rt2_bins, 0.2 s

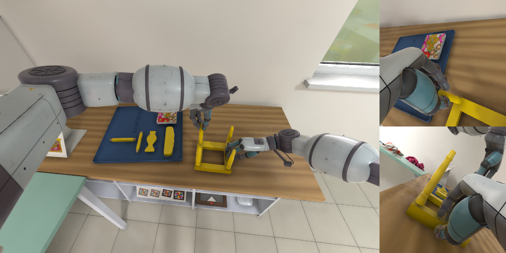R 632 -152 35, 0 57 -82, -2 82 57, 18, tips 21 38 153, 30 77 154, 6 77 154. L 703 7 158, -11 -14 -98, -68 -71 17, 8, tips 21 -44 153, 34 -75 155, 9 -70 154. Base. Head 6 46. Camera 183 9 685, 69 7 -72, 10 -99 0

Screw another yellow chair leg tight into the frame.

0 128 128 128 128 128 128 248 128 128 128 128 128 128 128 128 128 128 128 127 128 128 142 255 129 119 124 128 132 126 128 133 125 128 128 128 128 128
